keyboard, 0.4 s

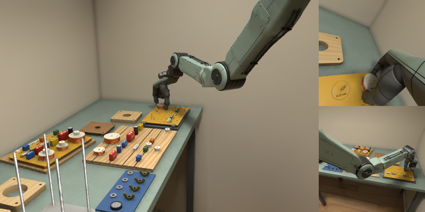R 6 460 1472, 0 100 0, -55 0 83, 34, tips 19 19 149, 19 92 150, 8 52 86, -13 50 76. Camera 503, 0 30 95, 100 1 0

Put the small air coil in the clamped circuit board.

> r9 index 0 1 1 ring 0 0 1
